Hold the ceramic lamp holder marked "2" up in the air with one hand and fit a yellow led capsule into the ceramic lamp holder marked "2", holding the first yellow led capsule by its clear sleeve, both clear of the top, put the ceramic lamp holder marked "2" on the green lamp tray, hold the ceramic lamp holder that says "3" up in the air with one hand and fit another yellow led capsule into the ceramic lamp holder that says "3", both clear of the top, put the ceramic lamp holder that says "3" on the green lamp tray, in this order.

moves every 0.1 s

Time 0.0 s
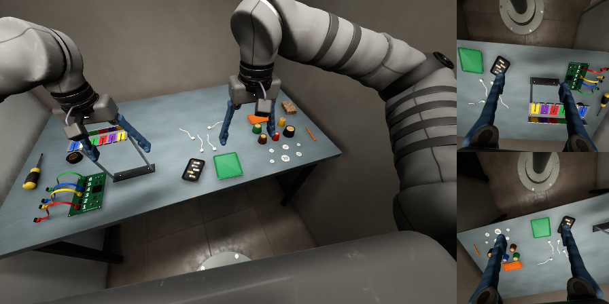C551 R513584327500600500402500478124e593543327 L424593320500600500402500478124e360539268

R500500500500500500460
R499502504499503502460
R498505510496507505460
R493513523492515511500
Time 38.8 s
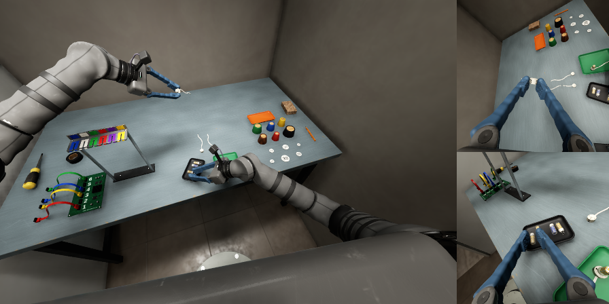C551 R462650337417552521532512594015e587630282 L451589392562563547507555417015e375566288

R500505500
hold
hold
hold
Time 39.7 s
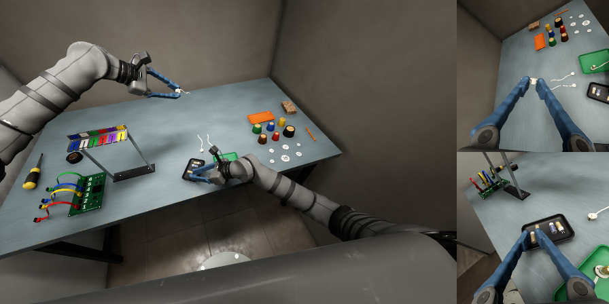C551 R462651337418553521532512594010e587630282 L451589392562563547507555417015e375566288

R500501499500500500495
R500501500500500500495
R500501500500500500495
hold
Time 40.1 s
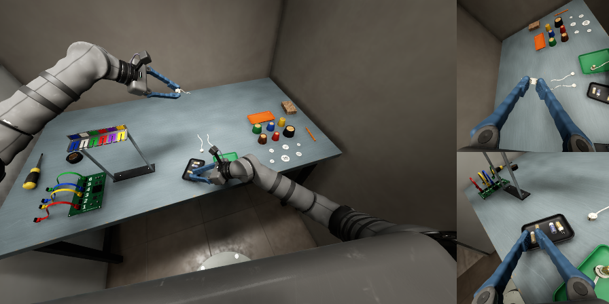C551 R462651337418553521532512594010e587630282 L451589392562563547507555417015e375566288

hold
R500493500
R500484501498500500500
R501468509492501501500 L503501500
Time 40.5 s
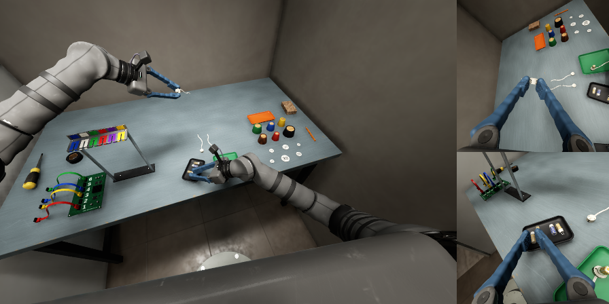C551 R462648337417553521532513594010e587630282 L451589392562563547507555417015e375566288

R504457519484501501500 L506502499501499499500
R508451532474502502500 L511504498501498499500
R511450540465503502500 L515505496502498499500
R514449545459505503500e483468549 L518506495503498499500
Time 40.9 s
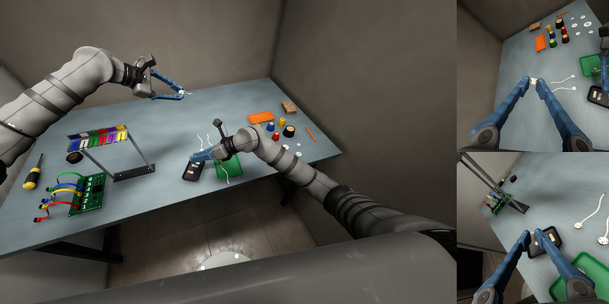C551 R465633348417555506534543584009e585622296 L455590391561562549509556418015e375567288

R517449547457507502500e481466546 L519507495503498499500
R520450546456507502500 L520507495503497498500e499503498
R523450545456508501500 L521506495503497498500
R526451543456508500500 L522507494503497498500
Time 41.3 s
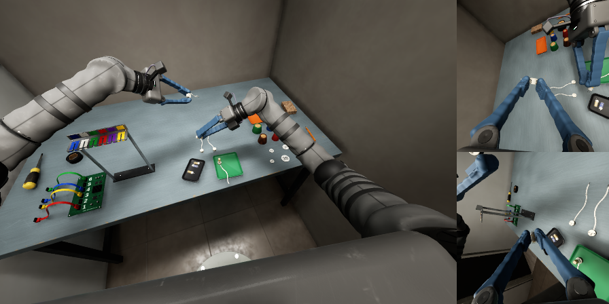C551 R472615364415551485539579547009e579610311 L462592389561559553513559420015e375568287

R529451541456509499500 L522507494504498498500
R532451540456509498500 L523508494504497499500
R533452537456509499500 L524508494504497499500
R532454533457508500500 L525508494503497498500
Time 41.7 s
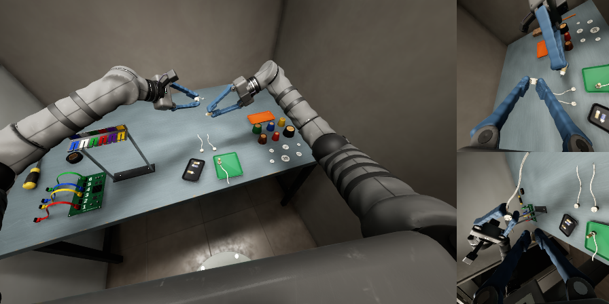C551 R483598377413539469542591496009e575594323 L470595387560556558517562423015e376570287

R527460528461507500500 L524507494503497498500
R512476520472505501500 L517505496
R496492513484503500500 L510503497
R487503507493502500500 L504502499
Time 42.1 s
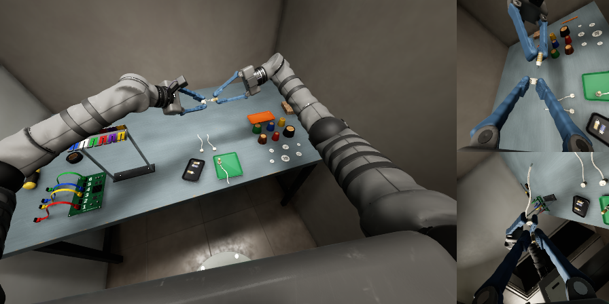C551 R486591384411527463540585465009e570583328 L475597386559553561519563425015e377573288

R487505503 L502501499501500500500
R493504502
hold
hold
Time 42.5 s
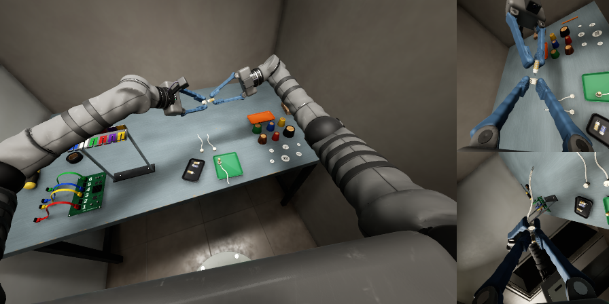C551 R484592384411527464540584464009e567583329 L476597385559553561519564426015e378574288

hold
hold
R498501500
R497501500499500501500
hold
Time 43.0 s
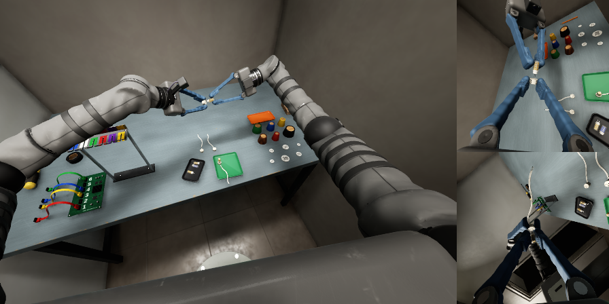C551 R483592384411527464540584464009e567583329 L476597385559553561519564426015e378574288

hold
hold
R499500500
R498500501500499500500
R497501501
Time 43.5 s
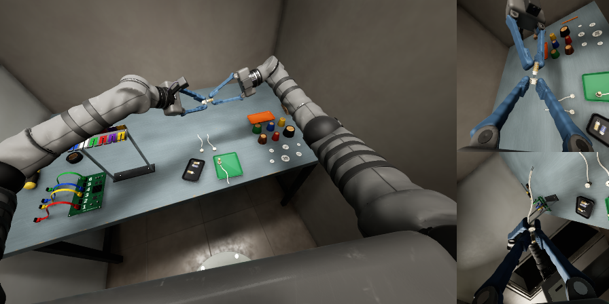C551 R483592385411526463540584464009e566583329 L476597385559553561519564426015e378574288

R497501501
R496502500
R495502501
R493503501
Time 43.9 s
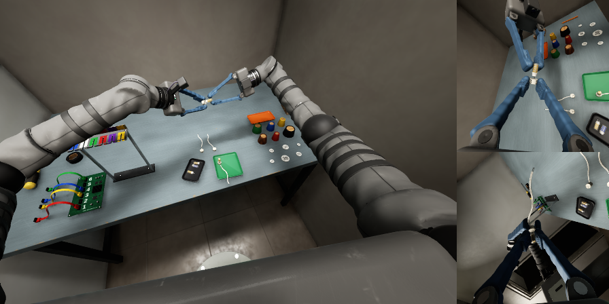C551 R482593385411526463540584464009e565582329 L475597386559553561519564426015e377574288

R492504501
hold
hold
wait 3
R495502500
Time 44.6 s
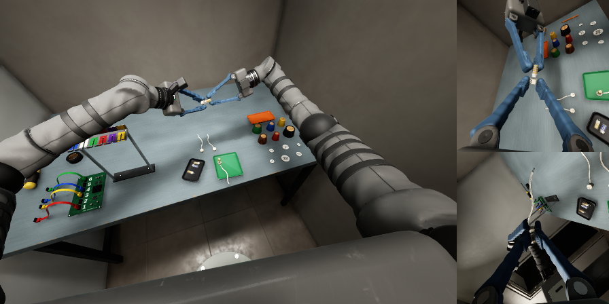C551 R481593385411526463540584464009e563581330 L475597386558553561519564426015e377574288

R494503500
R493504500
hold
R495503500
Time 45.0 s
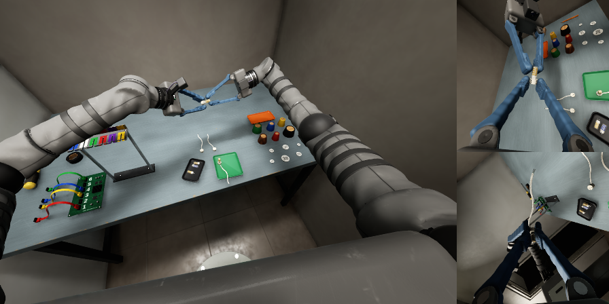C551 R480594385411526463540584464009e562581330 L475597386558553561519564426015e377574288

R497502500
R501499499
R506497498
R506497498
hold
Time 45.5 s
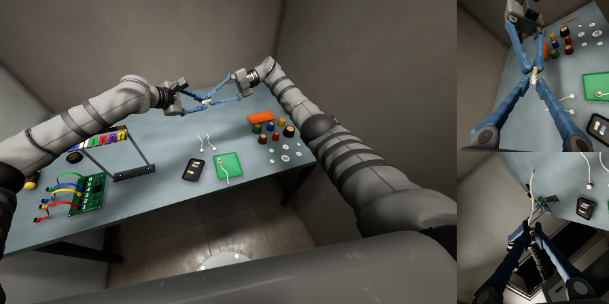C551 R481593385411526463540584464009e564582330 L476597385559553561519564426015e378574288

hold
hold
hold
R500500500
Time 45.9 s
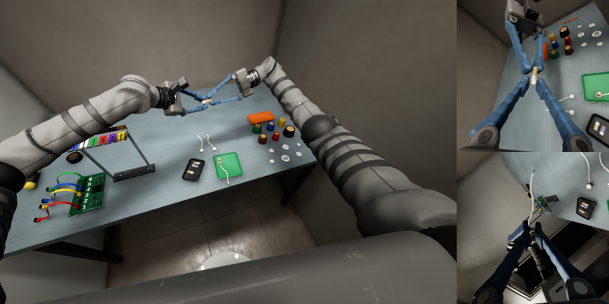C551 R481593385411526463540584464009e564582329 L476597385559553561519564426015e378574288

R499501500 L498501501500500500513
hold
hold
R500500500 L500500501
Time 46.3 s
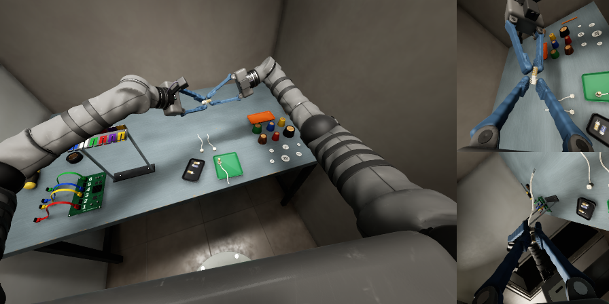C551 R481593385411526463540584464009e564582329 L476597385559553561519564426017e377574288

hold
hold
L499500499
R502499500 L494499497
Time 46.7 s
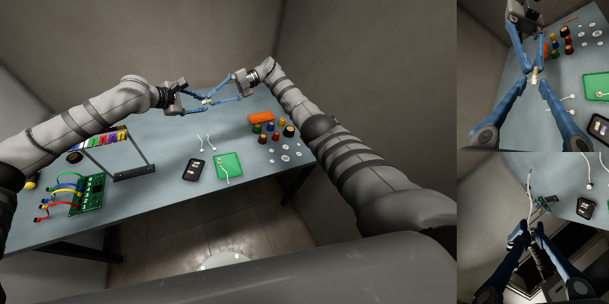C551 R481593385411526463540584464009e564582330 L476597386559553561519564426028e378574288

R506499498499500499500 L487499495
R515504492497499493500 L480498492
R522513484495498485500e520505496 L477497490
R525527472492498475500e526509494 L482496490
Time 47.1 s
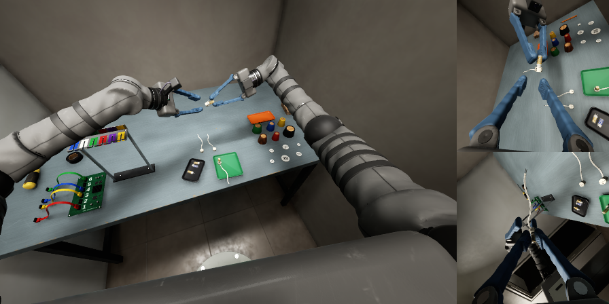C551 R485595383413531461546580462009e568583329 L470596383559553561519564426028e373573284

R524540461490499466500 L490495491
R523548454489500461500 L497495493
R523551452490502459500 L501495494
R525552452492503460500 L503496495
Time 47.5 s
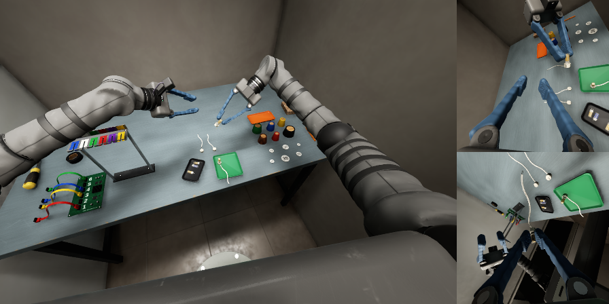C551 R493609368432559457573550453009e578586326 L468595380559553561519564426028e371572282

R526552454494504461500 L504496496
R528552456495505462500 L504497496
R527552460496506465500e511506494 L504497497
R521550470498505474500e506511493 L503498498
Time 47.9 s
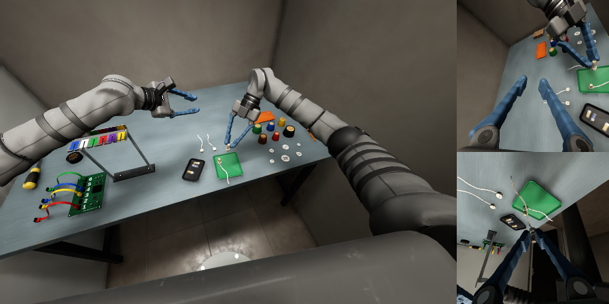C551 R502627353461581456584510446009e585588323 L469594379559553561519564426028e371572282

R513546481499503484500
R507537491500501492500
R503527497 L501500500
R501515499
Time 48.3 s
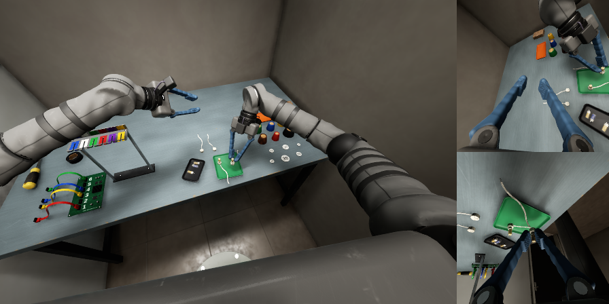C551 R505641348472585456583497444009e585592321 L469593379559553561519564426028e371572282

hold
hold
hold
R500506500
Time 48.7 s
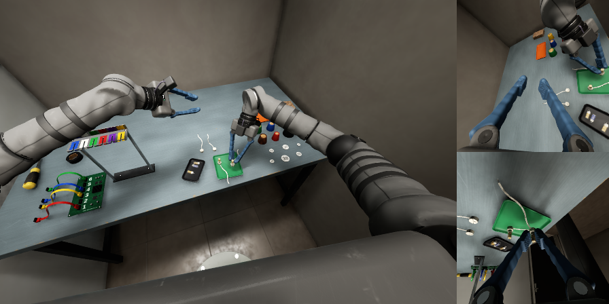C551 R505643348473585456583498444009e585593321 L470593379559553561519564426028e371572282

R500511500
R500514500
R500514501
R500511501
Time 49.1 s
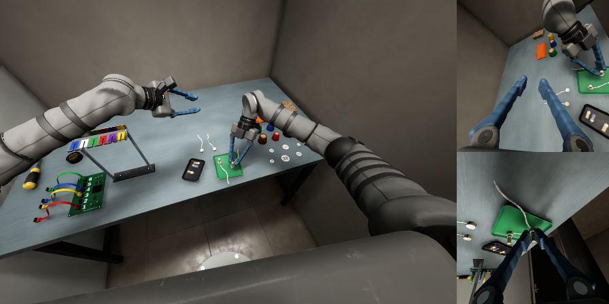C551 R505647348472585456583498444009e584595320 L470593379559553561519564426028e371572282

R500509500
R500506500
R500504500500500500516
hold
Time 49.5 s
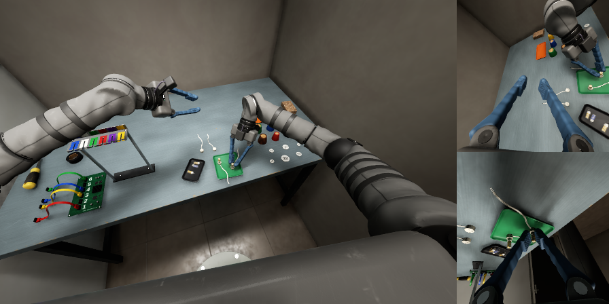C551 R505649348472585456583498444009e584595320 L470593379559553561519564426028e371572282

R500501500
hold
hold
hold
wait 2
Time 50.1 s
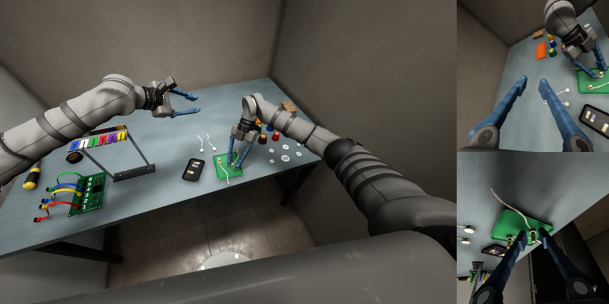C551 R505649348472585456583498444025e584596320 L470593379559553561519564426028e371572282

R501494501
R502487503500500500534
R504472507
R506460510
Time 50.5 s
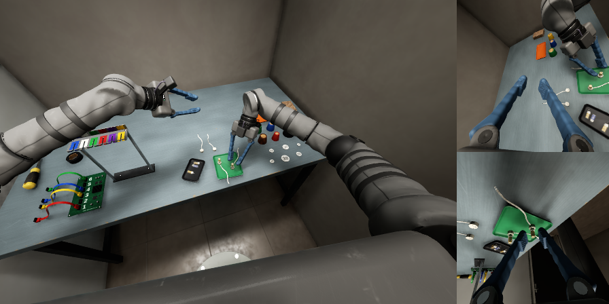C551 R506644350472585456583498444026e584593321 L470593379559553561519564426028e371572282

R507451512
R507451511
R506460509e501479509
R504471507
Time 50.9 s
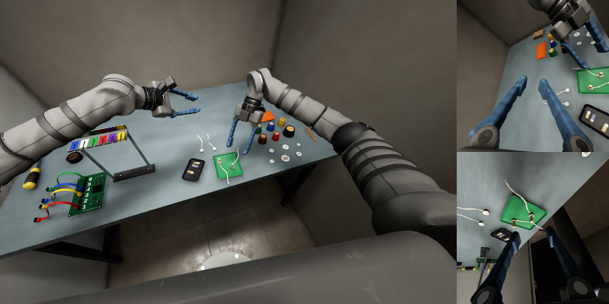C551 R508629353472586456583498444059e586584324 L470593379559553561519564426028e371572282

R502485504
hold
R500498500
hold
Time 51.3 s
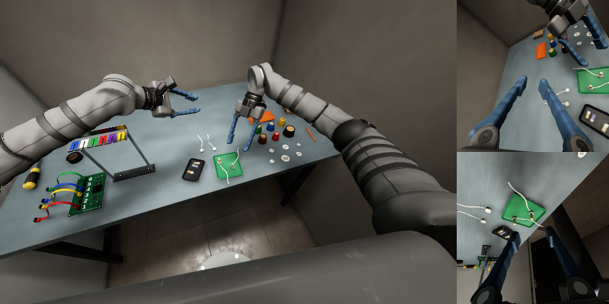C551 R509625354472585456583498444059e586582325 L470593379559553561519564426028e371572282

hold
hold
hold
hold
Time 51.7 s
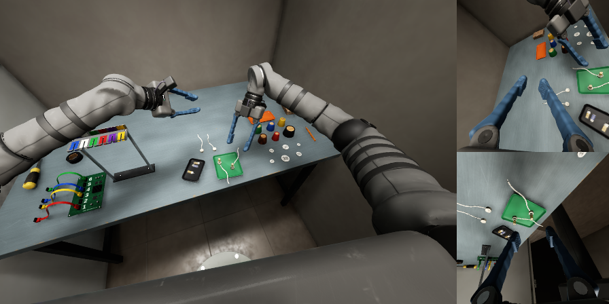C551 R509625354472585456583498444059e586582325 L470593379559553561519564426028e371572282

hold
hold
hold
hold
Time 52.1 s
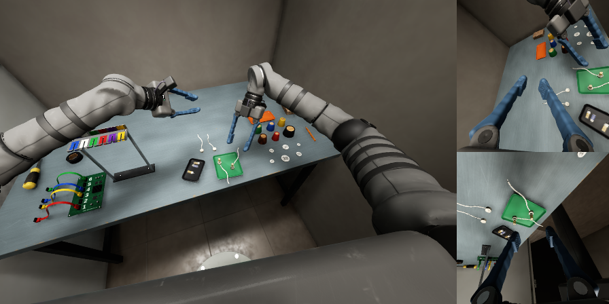C551 R509625354472585456583498444059e586582325 L470593379559553561519564426028e371572282

done
